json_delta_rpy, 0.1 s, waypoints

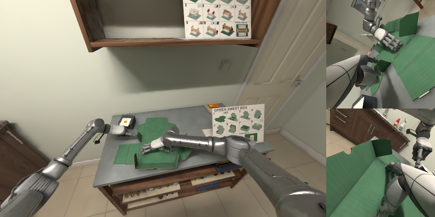R 578 36 -6, 2 0 -100, 0 100 0, 104, tips 6 -40 114, 25 143 112, 6 143 112, -12 144 108. L 692 265 63, 38 -18 -91, -4 98 -21, 0, tips 27 -85 102, 30 -131 126, 6 -43 74, -11 -41 64. Base. Camera 137 -2 717, 81 -2 -59, -3 -100 0

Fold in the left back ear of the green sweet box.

{"right": {"position": {"x": -1.3, "y": -1.8, "z": -15.7}, "rotation": {"roll": 0.4, "pitch": 1.1, "yaw": 0.0}, "thumb": {"thumb_x": 1.0, "thumb_y": 7.0, "thumb_z": 5.9}, "index": {"index_x": 0.0, "index_y": -0.1, "index_z": 0.1}, "middle": {"middle_x": -3.0, "middle_y": -11.0, "middle_z": 8.0}, "ring": {"ring_x": 0.0, "ring_y": 0.1, "ring_z": -0.1}}, "left": {"position": {"x": 0.5, "y": 36.5, "z": -10.9}, "rotation": {"roll": 4.4, "pitch": 0.2, "yaw": 0.0}, "thumb": {"thumb_x": 0.4, "thumb_y": 0.3, "thumb_z": -0.1}, "index": {"index_x": 1.9, "index_y": 9.1, "index_z": 4.0}, "middle": {"middle_x": 0.6, "middle_y": 0.2, "middle_z": -2.2}, "ring": {"ring_x": 0.0, "ring_y": 0.2, "ring_z": 0.2}}, "base": {"forward": -0.1, "left": 0.0, "turn_left": 0.0}}
